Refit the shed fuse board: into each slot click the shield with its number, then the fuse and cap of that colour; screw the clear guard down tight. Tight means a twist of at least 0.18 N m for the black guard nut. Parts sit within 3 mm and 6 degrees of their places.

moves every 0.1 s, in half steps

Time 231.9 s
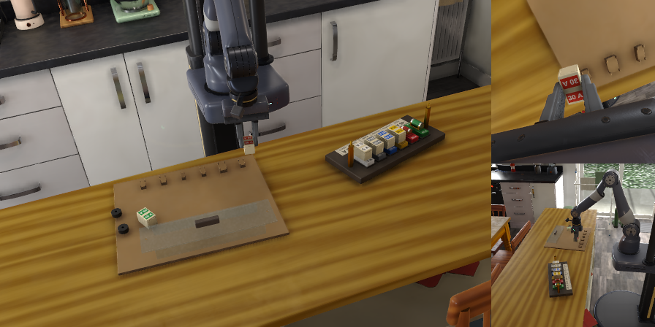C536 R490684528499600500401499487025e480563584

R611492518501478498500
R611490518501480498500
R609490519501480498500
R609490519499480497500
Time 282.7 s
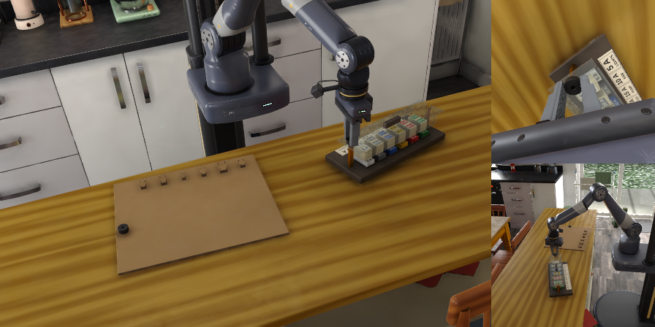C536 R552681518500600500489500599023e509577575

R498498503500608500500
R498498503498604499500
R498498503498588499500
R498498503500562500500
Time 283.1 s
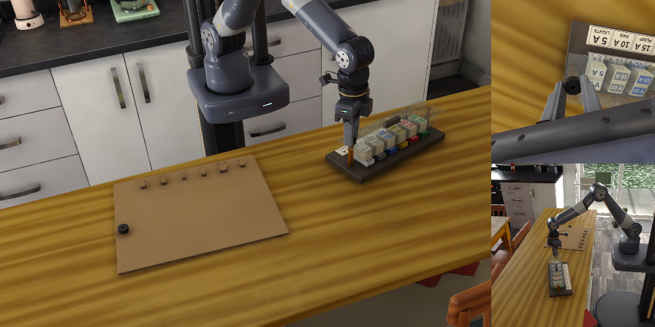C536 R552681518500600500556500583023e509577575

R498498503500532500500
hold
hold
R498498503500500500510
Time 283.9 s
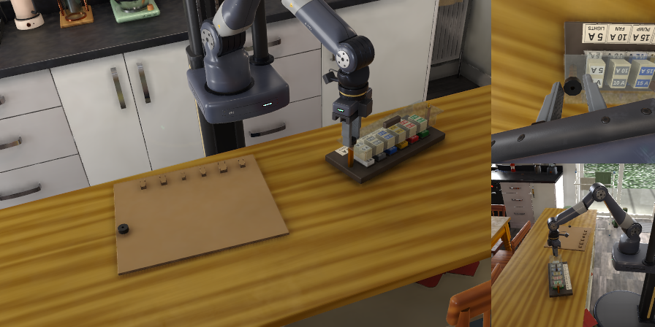C536 R552681518500600500563500578031e509577575

R497498501500478500500
R497498501500454500500
R497498501500424500500
R497498501500402500500
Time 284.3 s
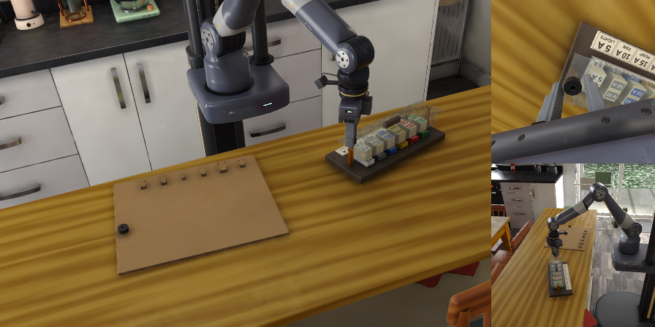C536 R552681518500600500523500597031e509577575

R497498501500396500500
R499498502500392500500
R499498502500392500500
R499498502502392501500
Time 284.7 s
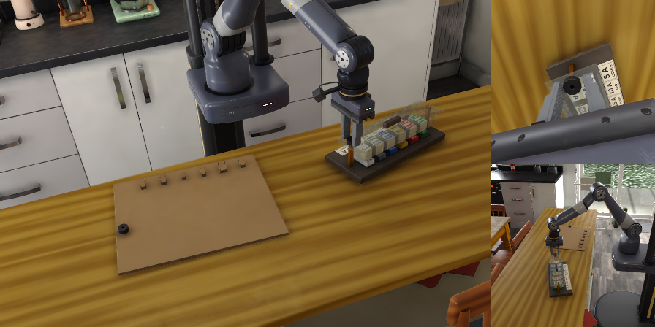C536 R552681518500600500445500583031e509577575

R497498501502392501500
R497498501500394500500
R497498501500392500500
R499498502500394500500
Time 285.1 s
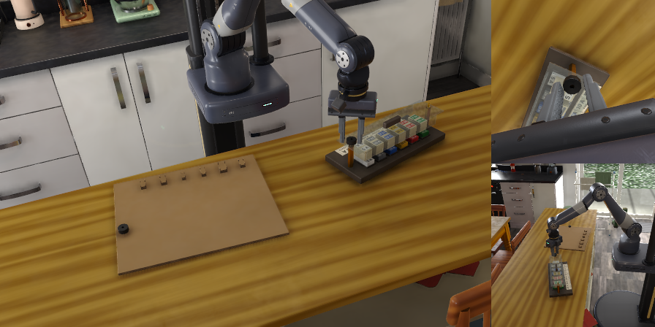C536 R552680518500600500401500516031e509577575

R499500502500394500500
R497500501500392500500
R497498501500390500500
R497498501500392500500
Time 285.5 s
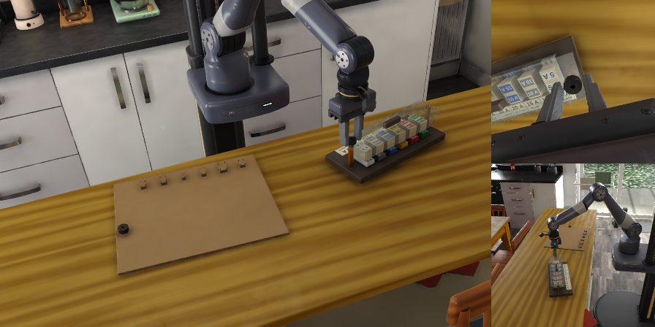C536 R552681518500600500421500439031e509577575

R498498503500392500500
R498498503500392500500
R497498501499392502500
R497498501499392502500
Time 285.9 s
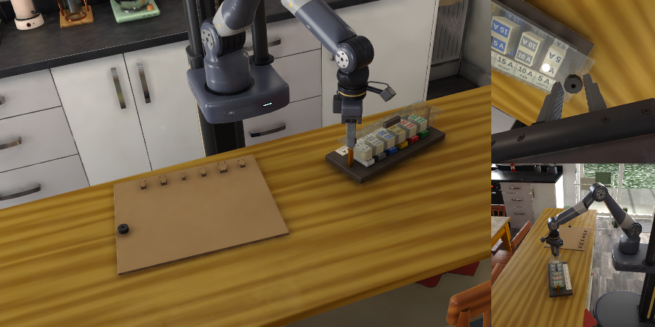C536 R552681518500600500491500400031e509577575

R499498502500392500500
R499498502500392500500
R497498501500392500500
R497498501500394500500
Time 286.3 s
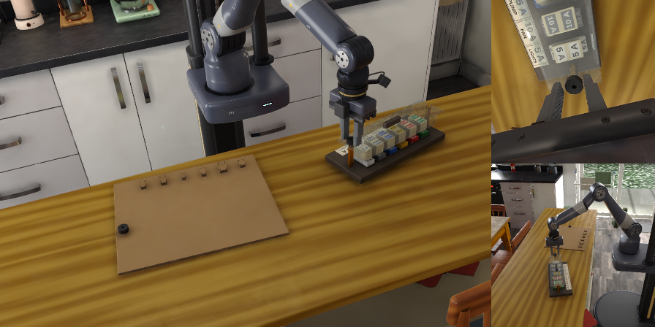C536 R552681518500600500567500426031e508577575

R497498501500394500500
R499498502499392502500
R499498502499392502500
R497498501500396500500
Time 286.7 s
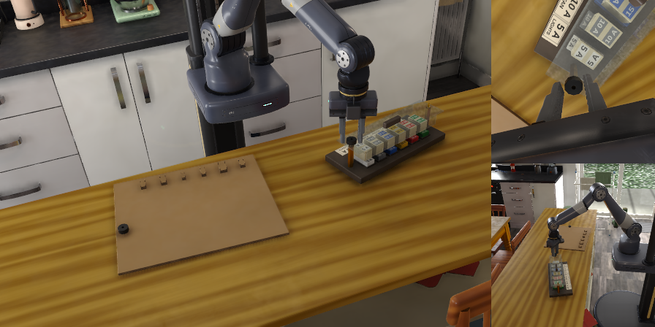C536 R552680518500600500600500498031e509577575

R497500501500416500500
R497500501500440500500
R499498502500466500500
hold
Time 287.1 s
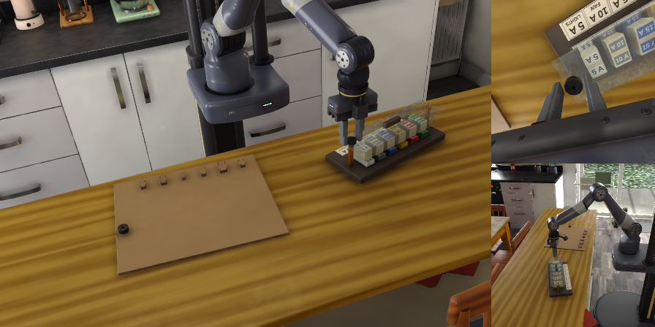C536 R552681518500600500593500536031e509577575

hold
R497498501500502500469
hold
hold
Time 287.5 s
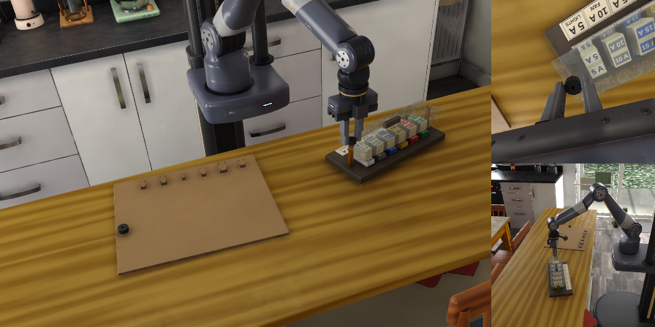C536 R552681518500600500593500536024e509577575

hold
R496498502500504500500
R496498502500522500500
R496498502500546500500
R496498502500576500500
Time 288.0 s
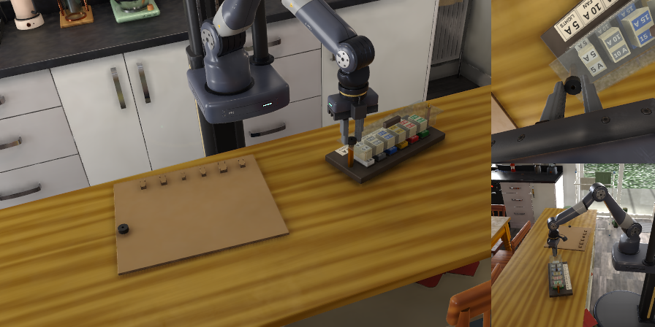C536 R552681518500600500598500519024e509577575

R496498502500598500500
R496498502498608499500
R496498502498608499500
R496498502501610498500
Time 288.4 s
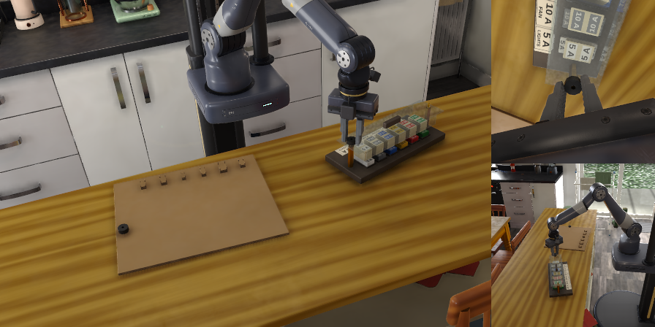C536 R552681518500600500583500445024e509577575

R496498502501608498500
R496498502498610499500
R494500501498610499500
R494498501498610499500
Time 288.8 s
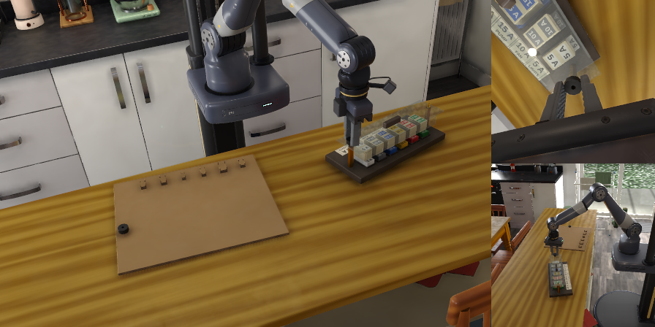C536 R552681518500600500516500401024e509578575

R495498504498608499500
R495498504498610499500
R495500504500610500500
R495500504500610500500
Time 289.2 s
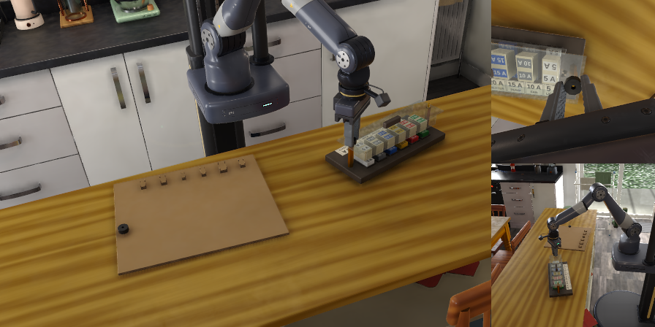C536 R552681518500600500438500421024e509577575

R495500504500608500500
R495500504500608500500
R495500504500608500500
R495500504500608500500
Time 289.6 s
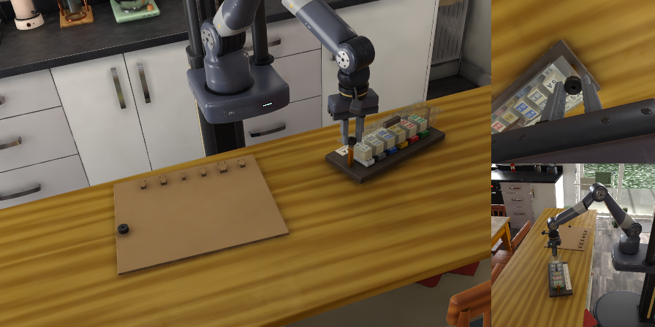C536 R552681518500600500400500491024e509577575

R497500505501608498500
R497500505501610498500
R497498505501610498500
R497498505501610498500
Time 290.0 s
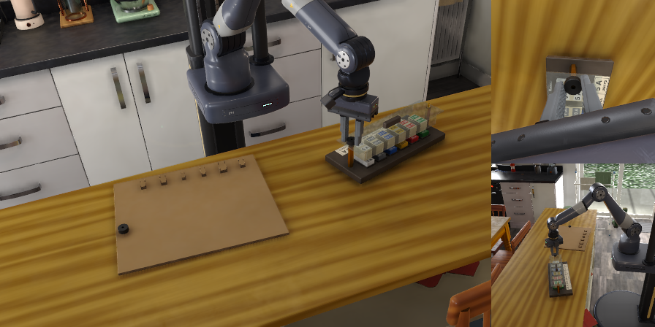C536 R552681518500600500426500567024e509578575

R497500505499610497500
R498500503498610499500
R498500503500608500500
R498498503498608499500
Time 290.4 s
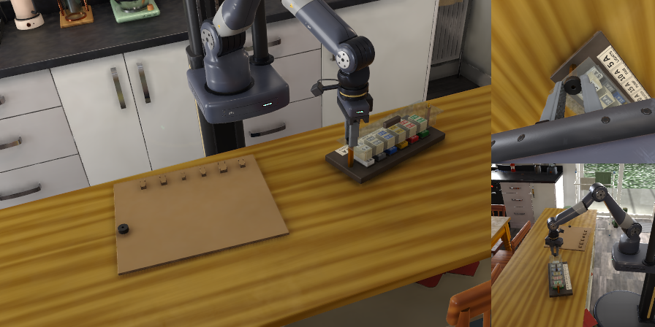C536 R552681518500600500499500600024e509578574

R498498503498604499500
R498498503498586499500
R498498503498562499500
R498498503498532499500
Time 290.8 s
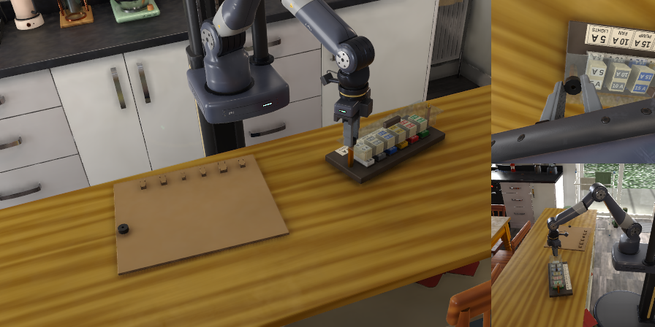C536 R552681518500600500559500581024e509577575

hold
R498498503500502500500
hold
hold
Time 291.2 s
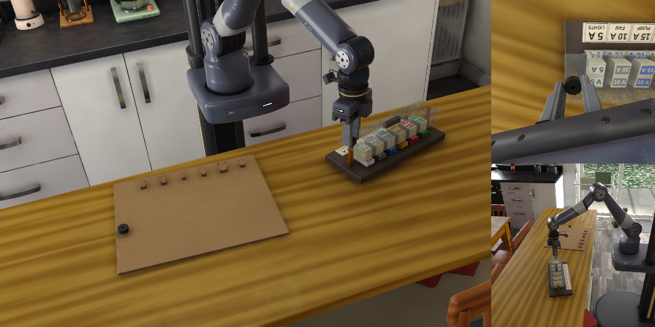C536 R552681518500600500563500577024e509577575

R496498502500500500510
R496498502500500500507
hold
R499498502500498500500
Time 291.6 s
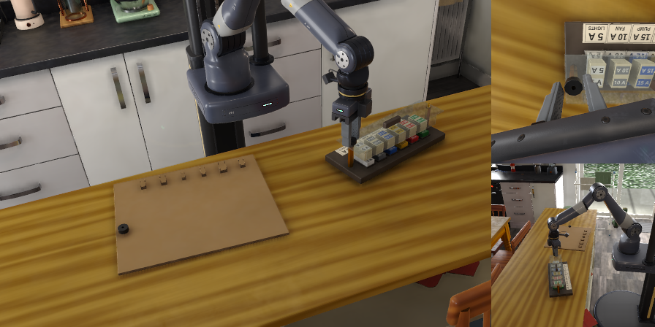C536 R552681518500600500563500577031e509577575

R499498502500494500500
R499498502500476500500
R497498501500454500500
R497498501500426500500
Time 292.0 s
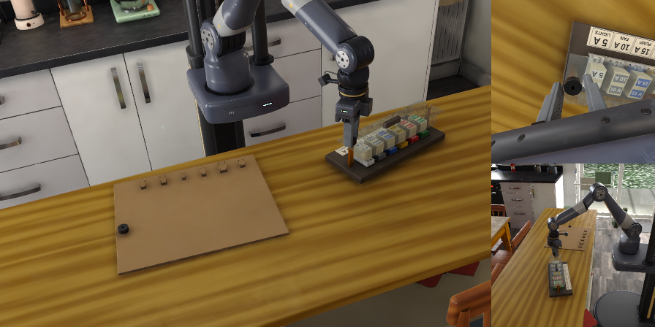C536 R552681518500600500541500591031e509577575

R497500501500404500500
R499500502500394500500
R499498502500392500500
R497498501500392500500
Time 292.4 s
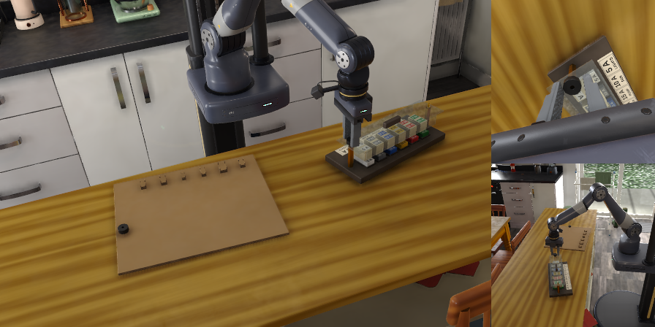C536 R552681518500600500463500593031e509577575

R497498501500392500500
R499498502500394500500
R499498502500394500500
R497498501500392500500
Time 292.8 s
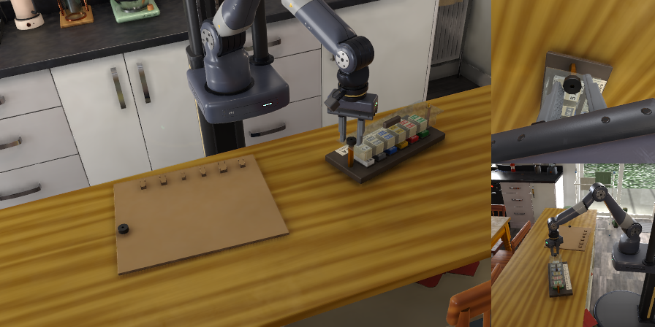C536 R552681518500600500407500536031e509577575

R497498501500392500500
R497498501500392500500
R499498502499394502500
R499498502499392502500
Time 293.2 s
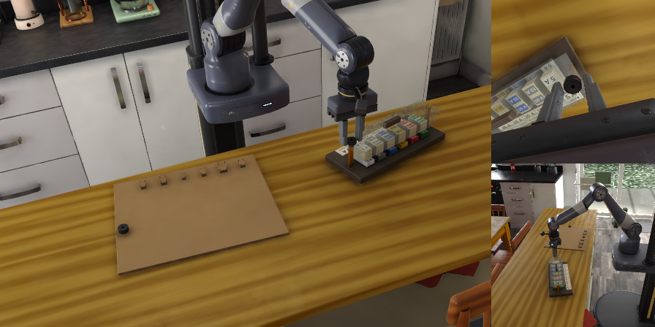C536 R552681518500600500410500457031e509577575

R499498502502392501500
R497498501502392501500
R497500501500392500500
R496500502500392500500
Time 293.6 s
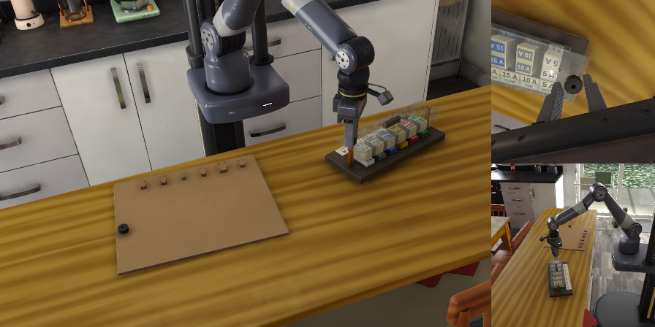C536 R552681518500600500471500404031e509578575

R496498502500392500500
R497498501500392500500
R499498502500392500500
R499498502500392500500
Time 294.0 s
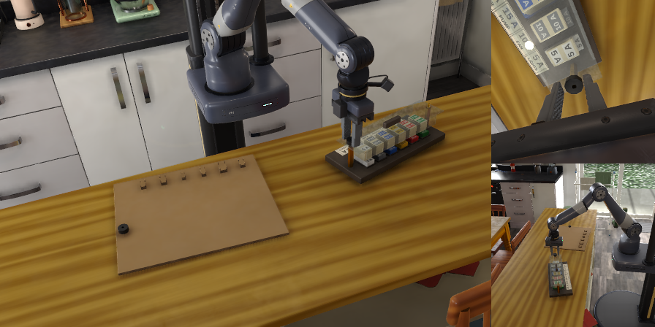C536 R552681518500600500550500413031e509577575

R499498502500392500500
R497498501500392500500
R497498501500392500500
R497498501500392500500
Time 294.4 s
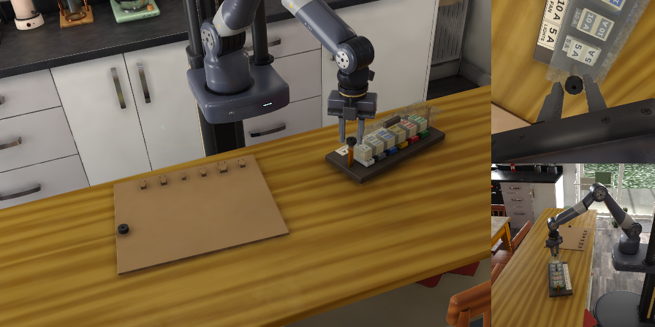C536 R552681518500600500598500478031e509577575

R499498502500396500500
R499498502500414500500
R497498501498440499500
R497500501498468499500
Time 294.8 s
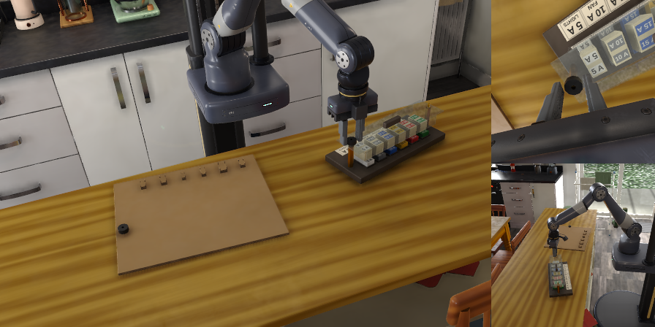C536 R552681518500600500594500534031e509577575

R497498501500490500500
hold
R499498502500500500469
hold
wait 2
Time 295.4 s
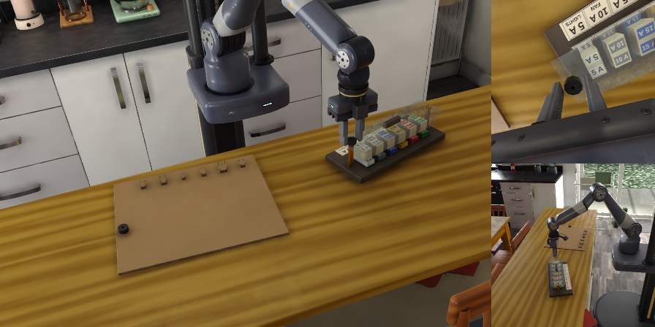C536 R552681518500600500593500536031e509577575

hold
hold
hold
hold
R497498501500504500500
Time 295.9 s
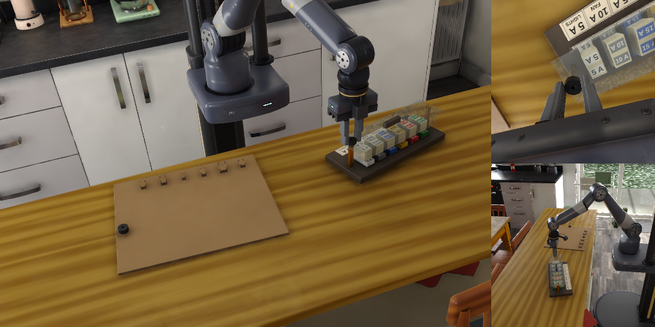C536 R552681518500600500593500536025e509577575

R497498501500524500500
R497498501500548500500
R496498502500576500500
R496498502498596499500
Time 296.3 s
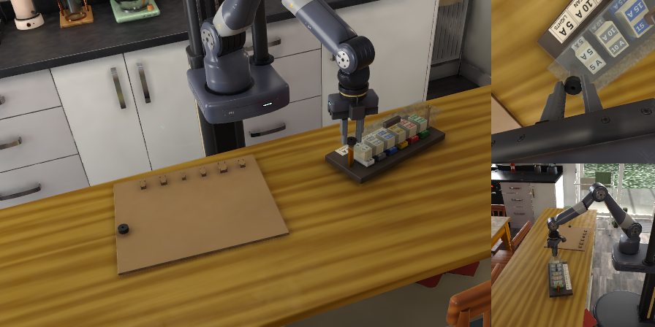C536 R552681518500600500600500501025e509578575

R496498502498604499500
R496498502500606500500
R496498502501608498500
R496498502499610497500
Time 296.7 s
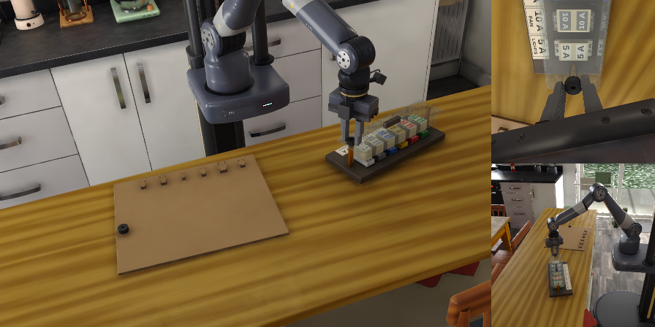C536 R552681518500600500570500429025e509578575

R494498501498608499500
R494498501498608499500
R494498501498608499500
R495498504500608500500
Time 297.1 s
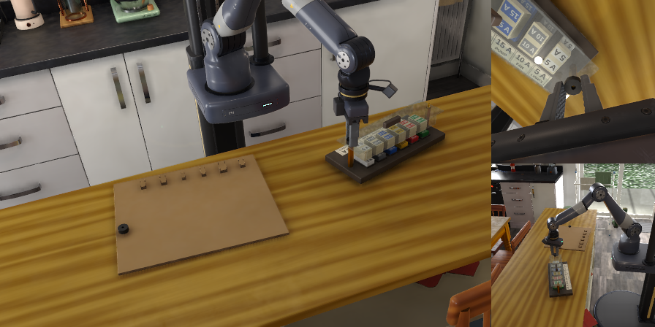C536 R552681518500600500495500400025e509578574

R495498504500608500500
R495498504500608500500
R495498504500608500500
R495498504500606500500
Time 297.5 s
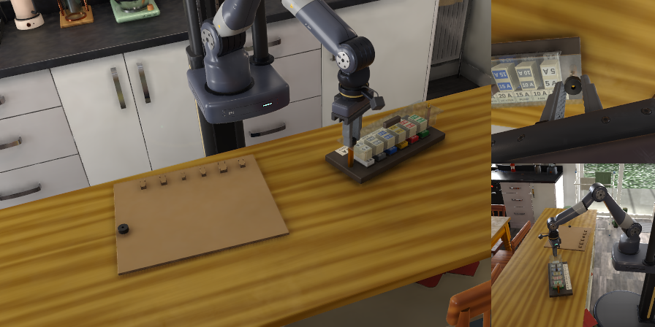C536 R552681518500600500424500435025e509578574

R495498504500608500500
R495498504500608500500
R495498504500608500500
R497498505500608500500
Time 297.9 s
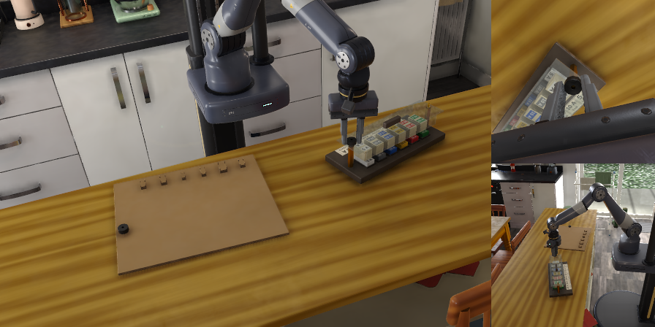C536 R552681517500600500401500511025e509578574

R497498505500610500500
R497498505500608500500
R497498505500606500500
R497498505498608499500
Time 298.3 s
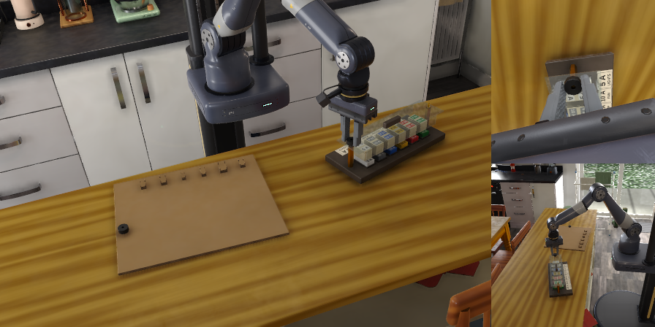C536 R552681518500600500441500581025e509578574

R498498503498608499500
R498498503498608499500
R498498503498608499500
R498498503498604499500
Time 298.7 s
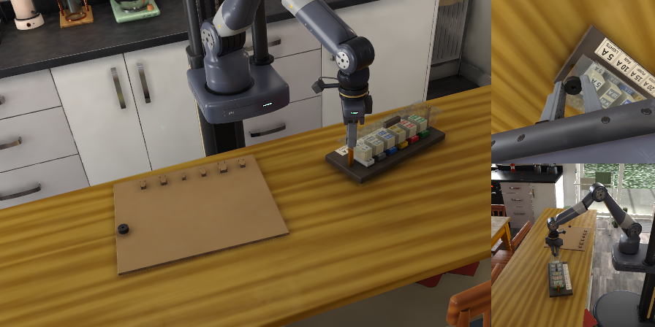C536 R552681518500600500519500598025e509578574

R498498503498584499500
R498498503498562499500
R498498503500534500500
hold
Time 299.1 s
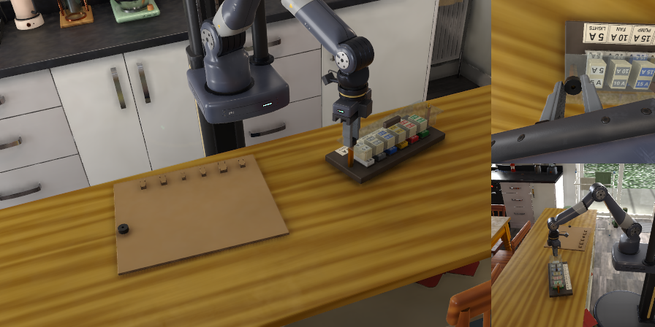C536 R552681518500600500562500578025e509577575

hold
R498498503500498500510
R498498503500498500507
hold
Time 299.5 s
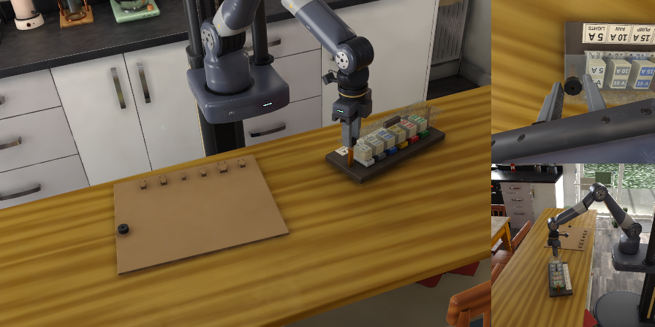C536 R552681518500600500562500578032e509577575

R497498501
R497498501500496500500
R497498501500478500500
R497498501500454500500
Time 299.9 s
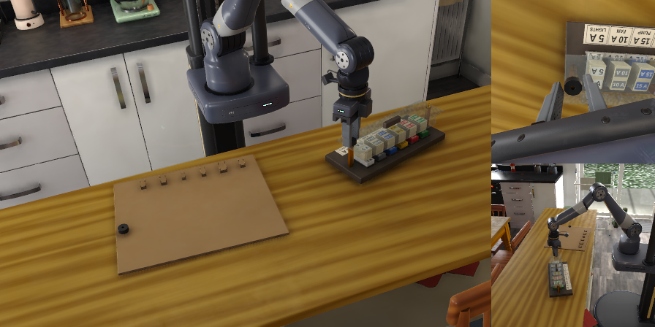C536 R552681518500600500556500583032e509577575

R497498501500426500500
R499498502500404500500
R499500502500394500500
R497500501500392500500
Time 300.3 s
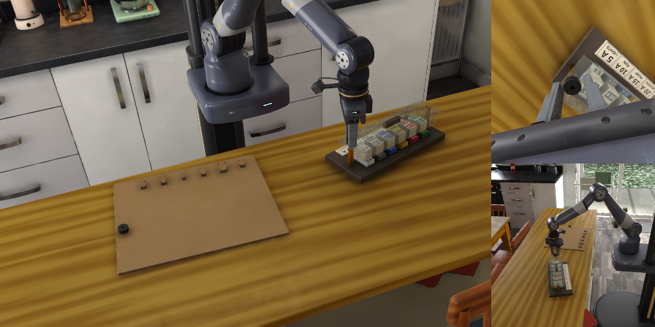C536 R552681518500600500493500600032e509578575

R497498501500392500500
R497498501500392500500
R499498502500392500500
R499498502500394500500
